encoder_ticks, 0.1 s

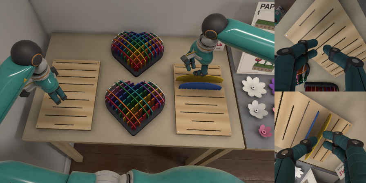R joints 131 41 -82 82 104 -90 33, 539 4 126, 3 1 -100, 80 59 3, 9, tips 0 -14 145, 12 13 146, -12 12 146. L joints -19 94 67 110 -77 105 72, 358 481 141, 1 0 -100, 64 77 1, 10, tips 0 14 146, 12 -13 146, -12 -13 147. Torso joints 354. Base. Camera 58 170 819, 46 5 -89, 12 -99 1
3543,2510,1120,2982,3236,1027,2429,9,0,-14,145,12,13,146,-12,12,146,1833,3123,2807,3304,1171,3244,2872,10,0,14,146,12,-13,146,-12,-13,147,354,0,0,2048

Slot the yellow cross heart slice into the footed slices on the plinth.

3545,2548,1094,3002,3231,1047,2656,9,0,-14,145,12,13,146,-12,13,147,1833,3124,2806,3304,1171,3242,2872,10,0,14,146,12,-13,146,-12,-12,146,355,0,0,2048
